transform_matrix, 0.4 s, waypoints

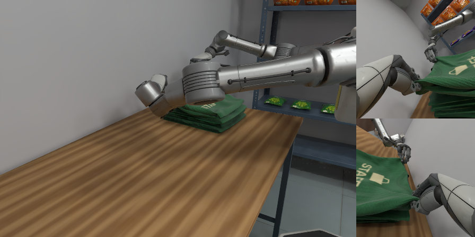R 812 -177 153, 10 24 -97, 41 88 26, 0, tips 18 44 133, 25 60 136, 6 60 135, -11 54 132. L 794 119 146, 32 -66 -68, -30 61 -73, 0, tips 17 -40 135, 27 -54 136, 6 -54 137, -11 -51 132. Base. Camera 69 1051 475, 54 -76 -36, -82 -57 0
right matrix: -0.908 0.405 0.105 0.812 0.419 0.876 0.239 -0.177 0.005 0.261 -0.965 0.153; gripper: 0.000; thumb: 0.018 0.044 0.133; index: 0.025 0.060 0.136; middle: 0.006 0.060 0.135; ring: -0.011 0.054 0.132
left matrix: -0.897 -0.302 0.322 0.794 -0.441 0.610 -0.658 0.119 0.002 -0.733 -0.680 0.146; gripper: 0.000; thumb: 0.017 -0.040 0.135; index: 0.027 -0.054 0.136; middle: 0.006 -0.054 0.137; ring: -0.011 -0.051 0.132
base: 0.000 0.000 0.000

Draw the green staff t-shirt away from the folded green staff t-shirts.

right matrix: -0.908 0.406 0.105 0.817 0.420 0.876 0.239 -0.176 0.005 0.261 -0.965 0.134; thumb: 0.019 0.059 0.127; index: 0.023 0.049 0.132; middle: 0.006 0.055 0.133
left matrix: -0.891 -0.288 0.352 0.800 -0.455 0.557 -0.695 0.121 0.004 -0.779 -0.627 0.120; thumb: 0.020 -0.062 0.127; index: 0.022 -0.042 0.131; middle: 0.006 -0.045 0.132
